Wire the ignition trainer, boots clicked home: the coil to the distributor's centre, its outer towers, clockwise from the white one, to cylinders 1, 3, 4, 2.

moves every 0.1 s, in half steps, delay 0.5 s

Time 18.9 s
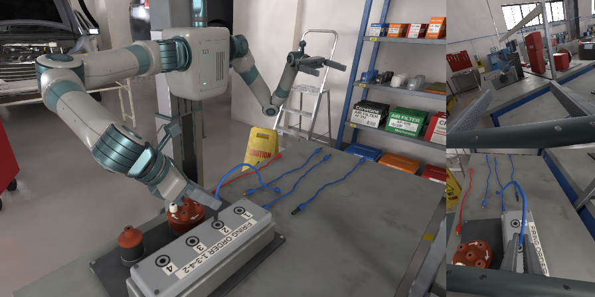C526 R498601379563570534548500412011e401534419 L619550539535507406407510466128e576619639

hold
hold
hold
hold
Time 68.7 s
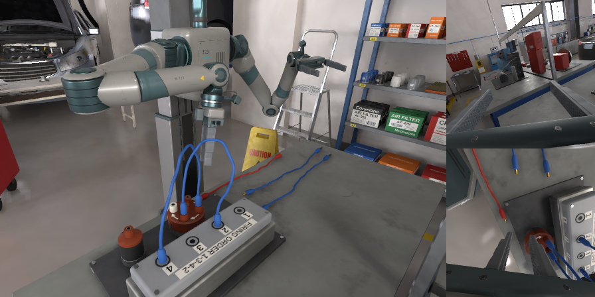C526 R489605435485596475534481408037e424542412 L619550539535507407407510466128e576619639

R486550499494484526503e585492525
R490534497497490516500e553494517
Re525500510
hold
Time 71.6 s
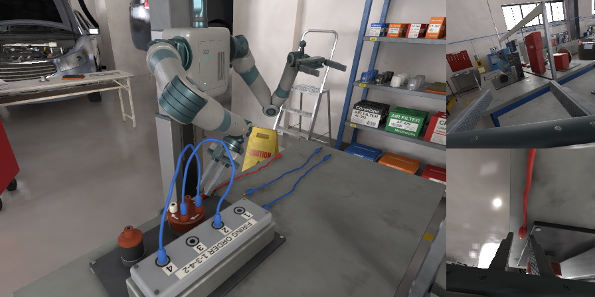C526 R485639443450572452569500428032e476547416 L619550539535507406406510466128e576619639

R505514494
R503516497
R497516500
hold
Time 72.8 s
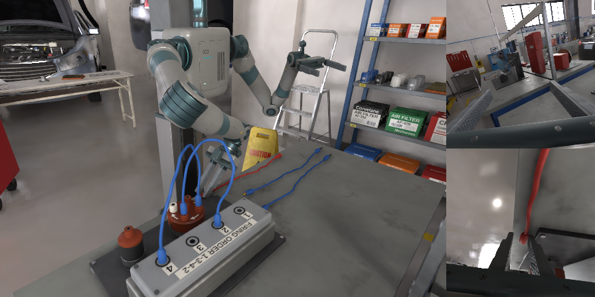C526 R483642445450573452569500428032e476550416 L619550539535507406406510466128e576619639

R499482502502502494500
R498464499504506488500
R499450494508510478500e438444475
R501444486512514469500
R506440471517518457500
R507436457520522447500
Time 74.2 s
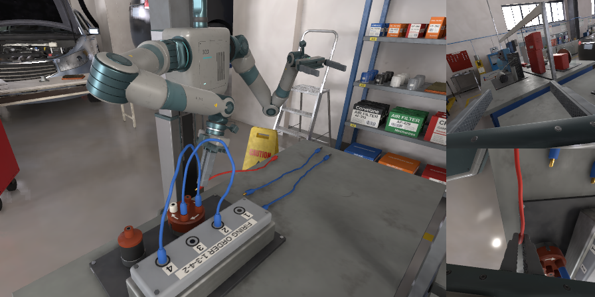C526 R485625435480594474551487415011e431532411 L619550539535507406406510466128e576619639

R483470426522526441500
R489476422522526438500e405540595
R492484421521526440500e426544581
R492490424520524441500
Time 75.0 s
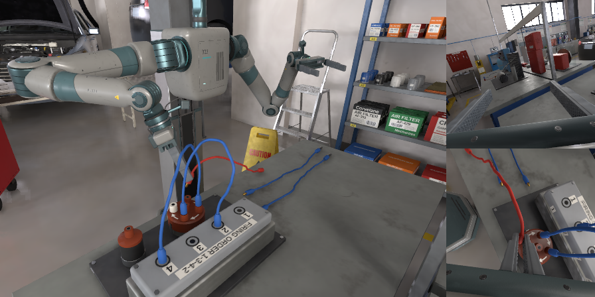C526 R477608417543590497515490402011e367539443 L619550539535507406406510466128e576619639

R499510494
hold
hold
hold
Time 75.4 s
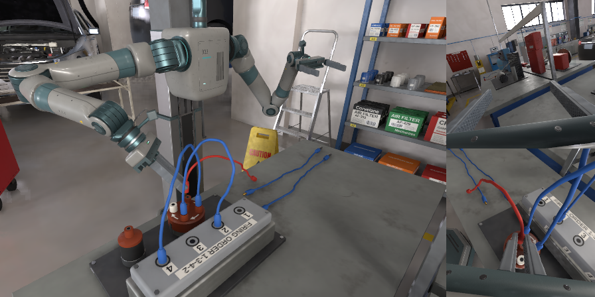C526 R476608405568574499500499400014e360546452 L618550539535507406406510466128e576619639

hold
hold
R502496504
hold
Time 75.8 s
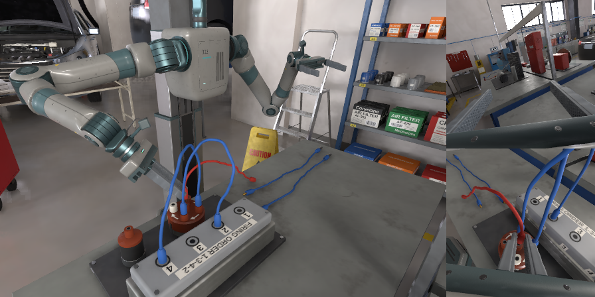C526 R475611402572570498497500400016e359547452 L619550539535507406406510466128e576619639

hold
hold
hold
hold
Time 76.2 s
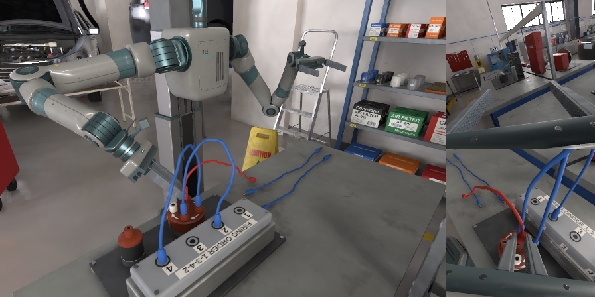C526 R475611402571570498498500400016e360547452 L619550539535507406407510466128e576619639

hold
hold
hold
hold
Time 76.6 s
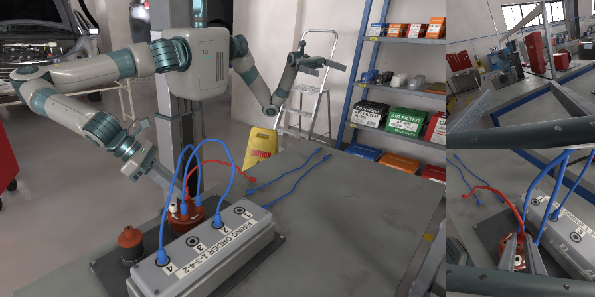C526 R476610402571570498498500400017e360547452 L619550539535507406407510466128e576619639

hold
hold
hold
hold
hold
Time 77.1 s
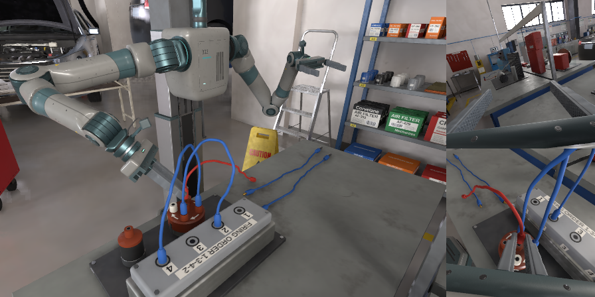C526 R476610402571570498498500400017e360547452 L619550539535507406407510466128e576619639

hold
hold
hold
hold
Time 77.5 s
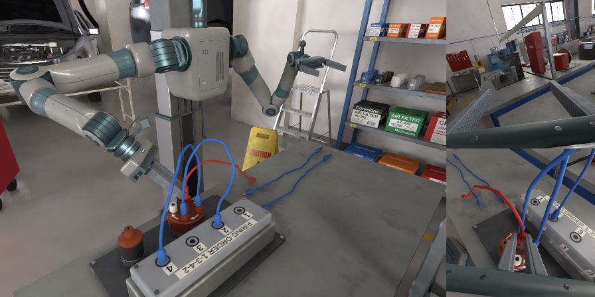C526 R476610402571570498498500400017e360547452 L619550539535507407407510466128e576619639

hold
hold
hold
hold
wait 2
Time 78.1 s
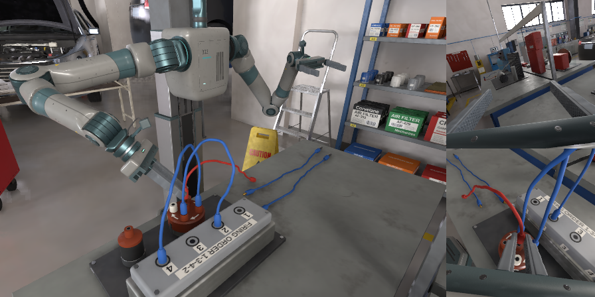C526 R476610402571570498498500400017e360547452 L619550539535507407407510466128e576619639

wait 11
R499500504501500498500
R499504504
R497510503501500496500
R499512502
R499512502
R500510503
R500512503
R500512503
R499512504
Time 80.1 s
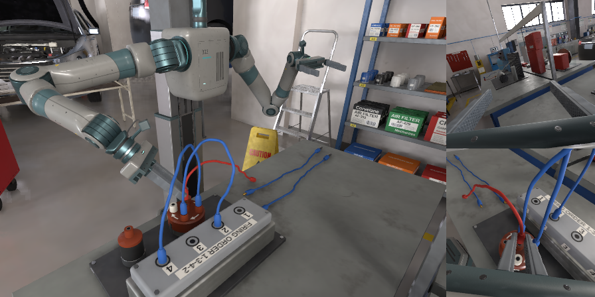C526 R476612403572569499498501400017e360547452 L619550539535507406407510466128e576619639

R499514504
R499518504
R499518504
R499520504
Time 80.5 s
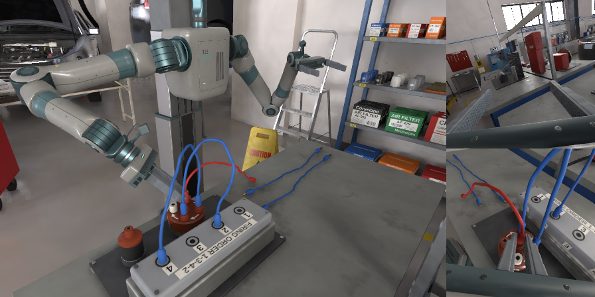C526 R476614402573568499498500400017e360547452 L619550539535507407407510466128e576619639

R499524504
R499526504
R499524504
R499530504
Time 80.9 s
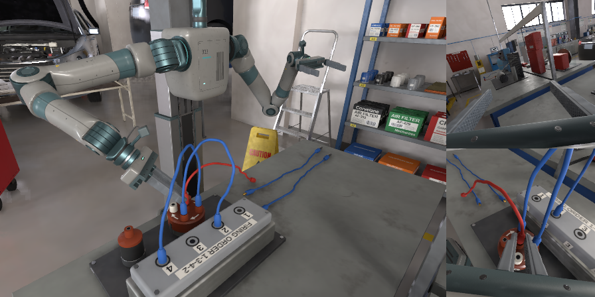C526 R476615402573568498498500400017e360547452 L619550539535507406406510466128e576619639

R500500500500500500500
hold
hold
hold
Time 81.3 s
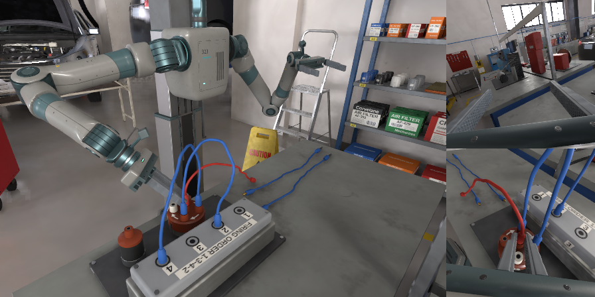C526 R476617402574567498497500400017e360548452 L619550539535507406406510466128e576619639

hold
hold
R500498503500500500500
hold
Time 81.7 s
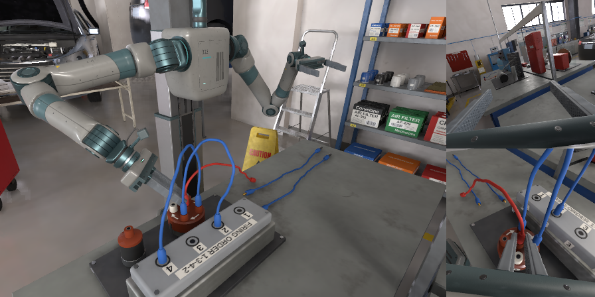C526 R476617402574567498498500400017e360548452 L619550539535507407407510466128e576619639

hold
hold
R499498502500500500510
R499498502500500500509
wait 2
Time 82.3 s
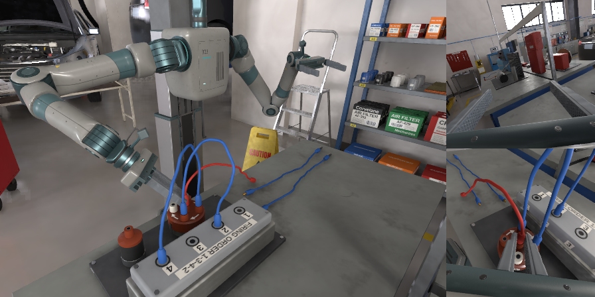C526 R476617402574567498498500400017e360548452 L619550539535507407407510466128e576619639

R497494503500500503500
R482484503500500513500
R465470502499500523500
R446452503499500536500
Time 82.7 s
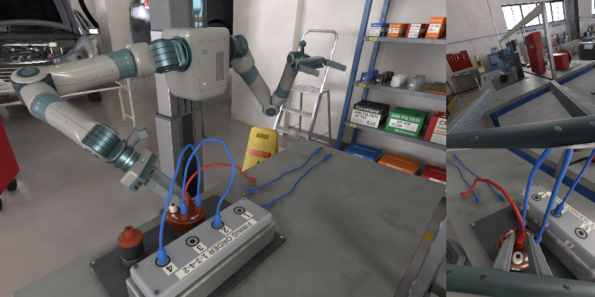C526 R476617402574567498498500400027e360548452 L619550539535507407407510466128e576619639

R437440505501504540500
R444430511509514533500
R464422522515528523500e490492512
R495410545524544515500
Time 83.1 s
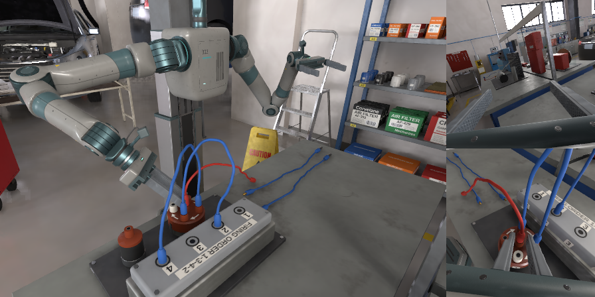C526 R474615402572570499498500400026e360547452 L619550539535507407407510466128e576619639

R524402566528554513500
R557412582533560514500
R583434591534562512500
R607466590535562511500
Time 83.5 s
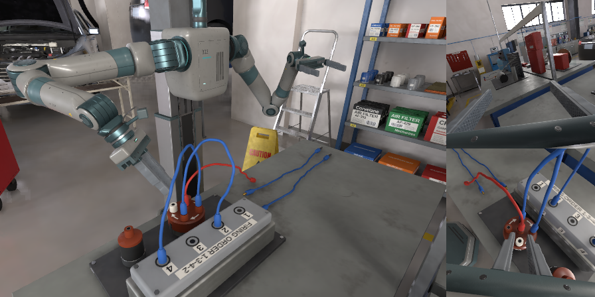C526 R465606403556583498493502400026e358542454 L619550539535507407407510466128e576619639

R618490586535562511500
R626510582535564511500
R627522578535564511505
R627530578535564511500
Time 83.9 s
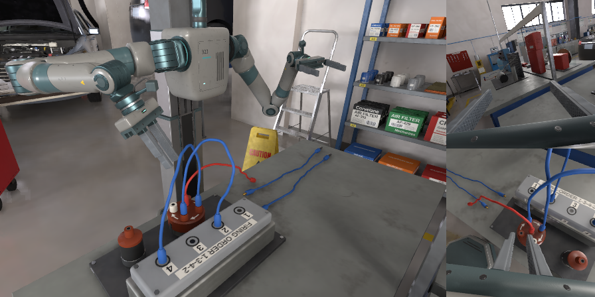C526 R469591414548587495462516409026e358540453 L618550539535507407407510466128e576619639

R625534581535564511510e671476404 Le500502500
R619540589534564512500e678476418
R609546594534566512514
R592556603534566512500
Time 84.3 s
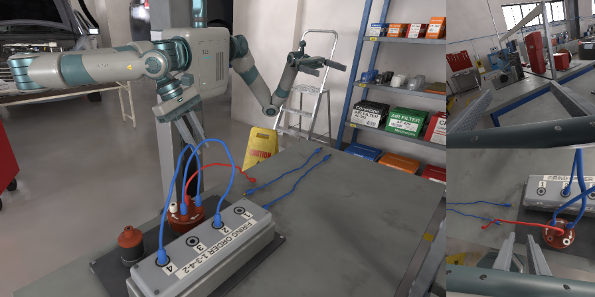C526 R490589428541591497430528434026e374534436 L619550539535507407407510466128e576619639

R572566608534564509504
R553584603534564509500
R540596590534560509500
R529602565531554510500
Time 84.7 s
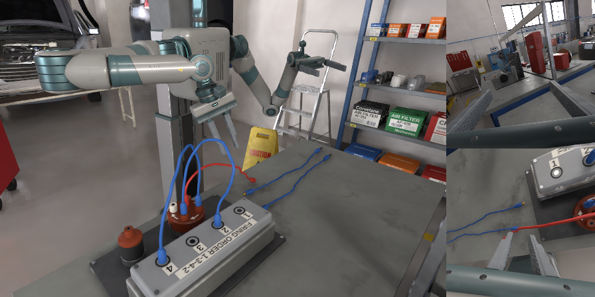C526 R511596441533594502410532471040e403530418 L619550539535507407407510466128e576619639

R523596542525546507500e550554499
R516580521519536505500e527546501
R510560510513524503500
R505536504507514501500
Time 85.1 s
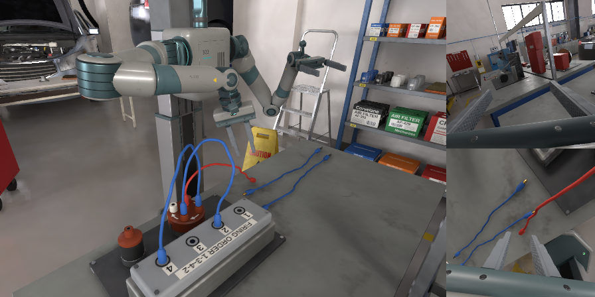C526 R524608458529595508405527513044e429532411 L619550539535507407407510466128e577619639

hold
hold
hold
hold
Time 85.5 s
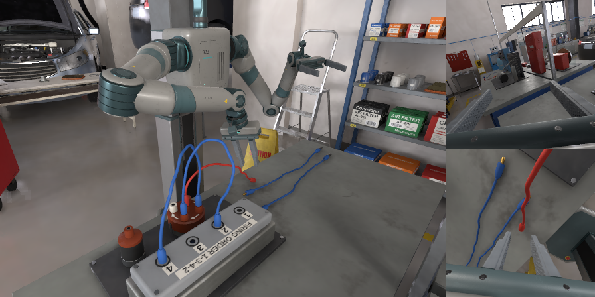C526 R528624465527595515410519540044e440541410 L619550539535507407407510466128e577619639

R499498502
hold
R497498500
hold
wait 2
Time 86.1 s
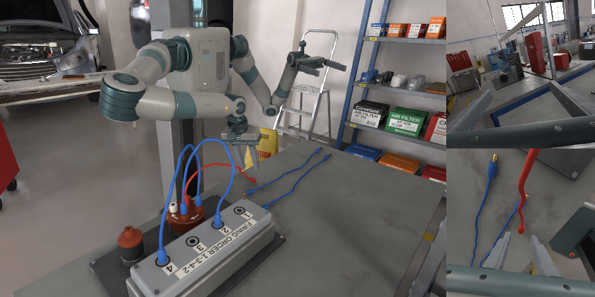C526 R528627465527595516412518544044e440544410 L619550539535507406406510466128e576619639

R500508503
R505520504500500500494
R508536506
R511544506500500500496
R511548506
R511546506501500498500
R508540506
R505530504
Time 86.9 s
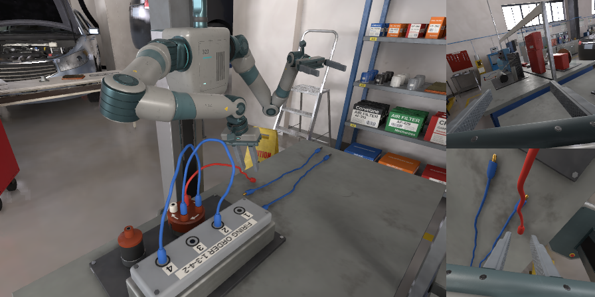C526 R529629465527595516412518544038e440545411 L619550539535507406407510466128e576619639

R502518501
hold
hold
R499498502498500499467
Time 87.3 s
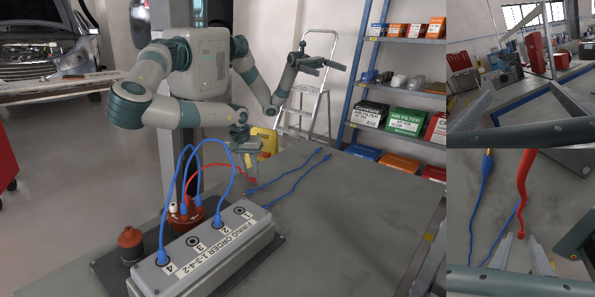C526 R531636466527595516412518544034e443550411 L619550539535507407406510466128e576619639

Re504494498
hold
hold
hold
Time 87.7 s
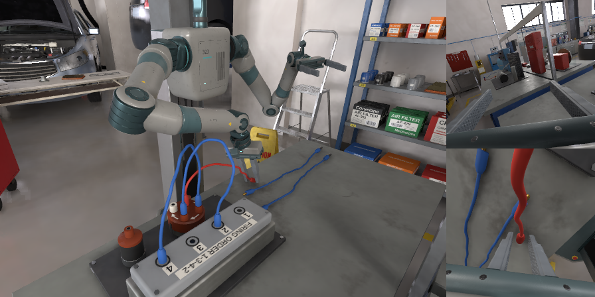C526 R531641467528595517412518544034e444553412 L619550539535507406406510466128e576619639

hold
hold
R499476502497498500500
R497456497496492499500
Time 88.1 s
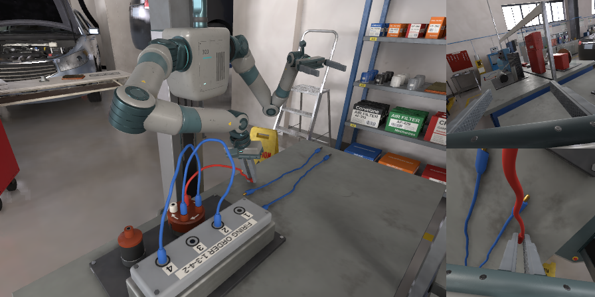C526 R531641467528595516412519544011e444552411 L619550539535507406407510466128e576619639

R487446484491486498500
R469448465487480497500
R444450439480470496500
R426448417474462494500e397448503
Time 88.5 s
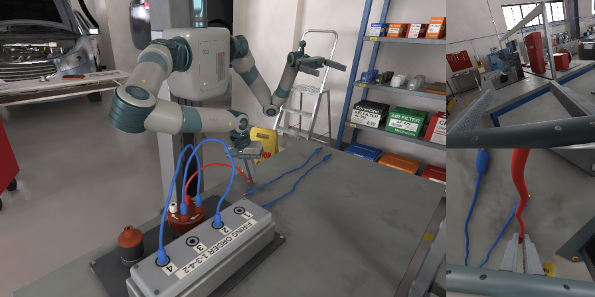C526 R531641467528595516412519544011e444552411 L619550539535507406406510466128e577619639

R411448404469456493500e372446512
R405448402468454492500
R399450405467454493500
R397450408468454495500
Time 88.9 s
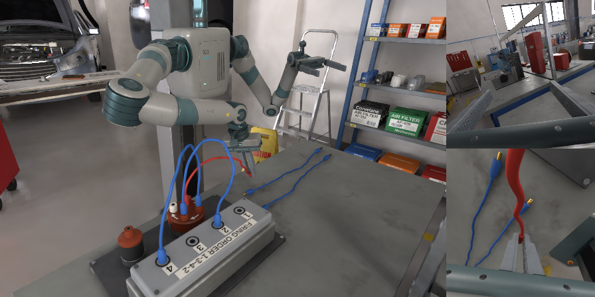C526 R529632463528595513409522535011e441548411 L619550539535507406406510466128e576619639

R390452416468454495500
R385452422468454492500
R378456434468454492500
R374456439467454493500
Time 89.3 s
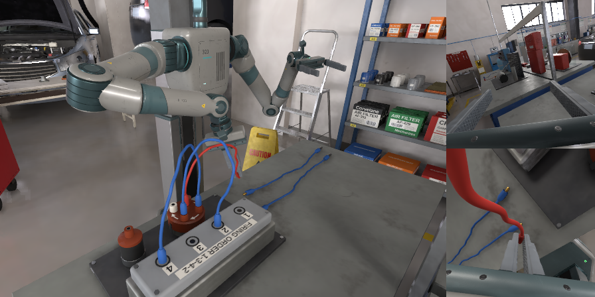C526 R514624447530595504405530507011e421539413 L619550539535507406406510466128e576619639

R374460439467454493500e351504623
R377460433467454493500e364508629
R385466422468454492500e387508622
R394468408468454492500e418506604
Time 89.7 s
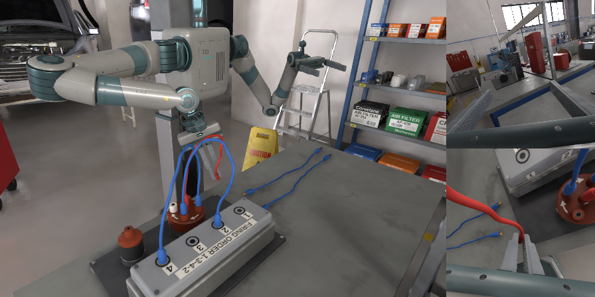C526 R495616432535594495409533475011e393535423 L619550539535507406406510466128e576619639

R408472394467454493500e441504579
R420474383467454493500e463504552
R432478375467454493500e485512524
R440482371467456493500e498516506 Le500500500
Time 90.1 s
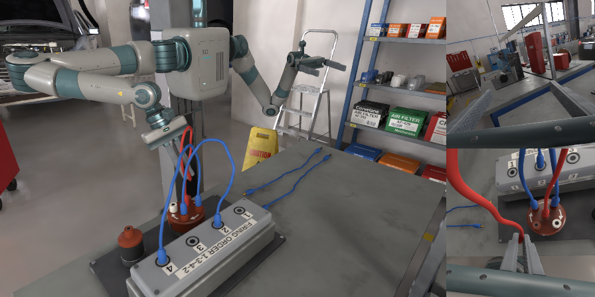C526 R474609421541590487421529446011e366536443 L619550539535507406406510466128e576619639

R446488371467456493500e510520488
R448496377467458493500e517518475
R457502395473464496500e519516474
R466510421478474495500e520514472
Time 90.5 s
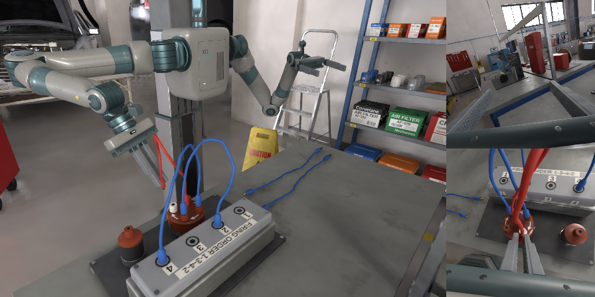C526 R459604403549585484440520422011e354536459 L619550539535507406406510466128e576619639

R481512451e513512484
R489514476493494499500
hold
hold
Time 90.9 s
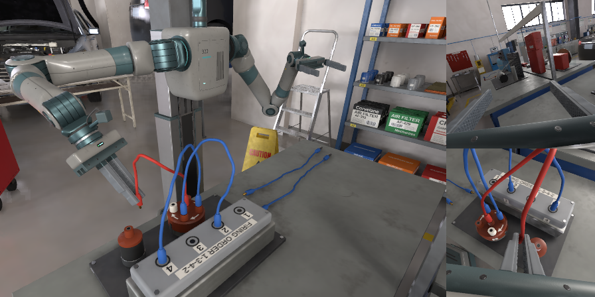C526 R449603381558580483463507407011e355539458 L619550539535507406406510466128e576619639

hold
R500498503
hold
hold
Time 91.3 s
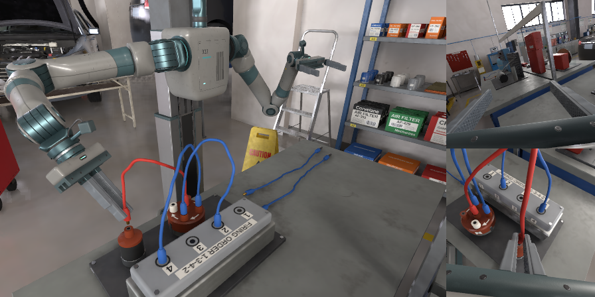C526 R446606373560578483472500404013e357542455 L619550539535507406406510466128e576619639

hold
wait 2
R502496504
hold
hold
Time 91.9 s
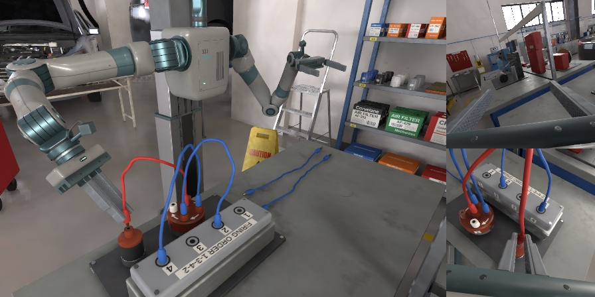C526 R446606373560578482472500404016e357542454 L619550539535507407407510466128e576619639

hold
R497498503
R497502503
R495506503498500499500
R496508505
R496510505
R497512503
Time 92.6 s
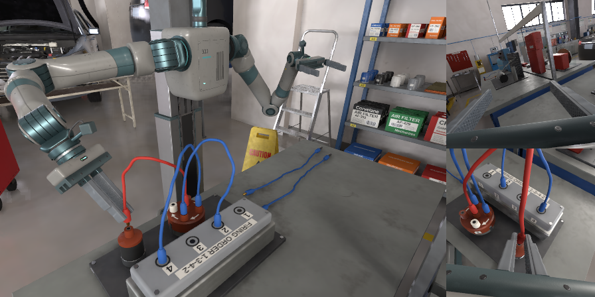C526 R446606373560578482472500404017e357542454 L619550539535507407407510466128e576619639

R499512502
R500512503
R500514503
R500518503
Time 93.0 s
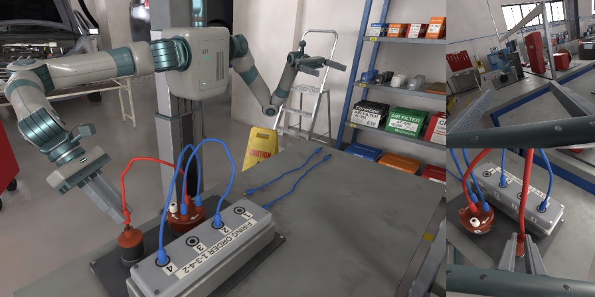C526 R445607373561578482472500404017e357542455 L619550539535507406407510466128e576619639

R499520502
R497518503
R497518503
R497522503
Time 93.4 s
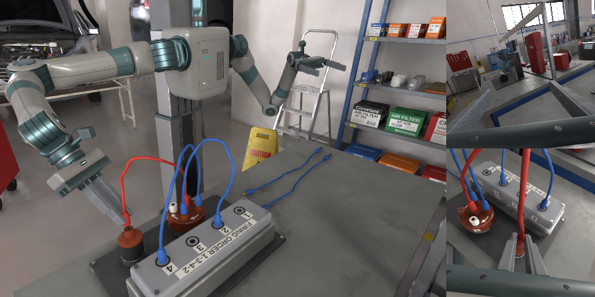C526 R445609373561577482472499404017e357542455 L619550539535507406407510466128e576619639

R497526503
R497528503
R497526503
R496530502
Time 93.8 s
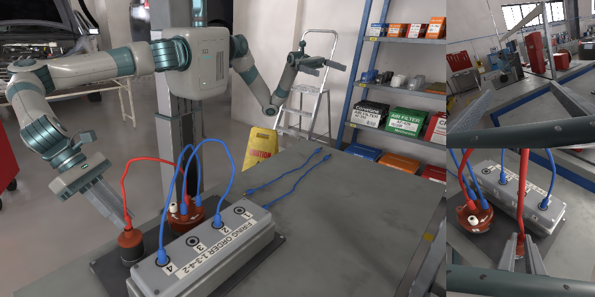C526 R445611373562577482472499404017e357542454 L619550539535507406407510466128e576619639

R498500499500500500500
hold
hold
hold
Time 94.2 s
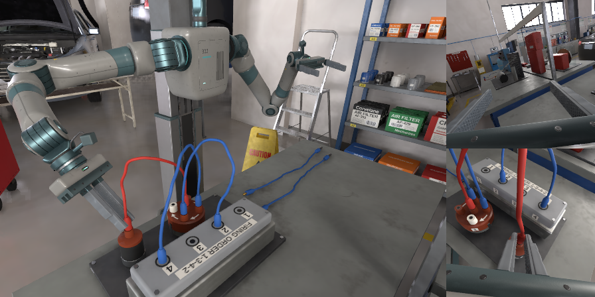C526 R445612373562576481472499404017e358543454 L619550539535507406406510466128e576619639

hold
R500498503500500500500
hold
hold
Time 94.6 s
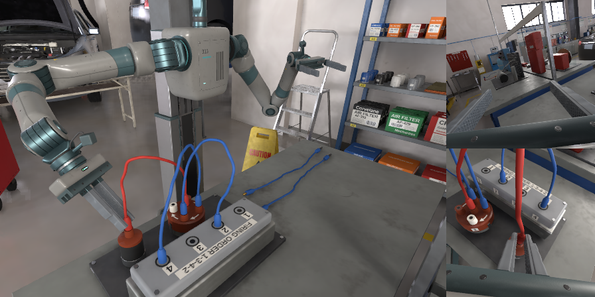C526 R445612373562576481472499404017e357543455 L619550539535507406406510466128e576619639

hold
R499498502500500500510
R499498502500500500509
hold
R500496503
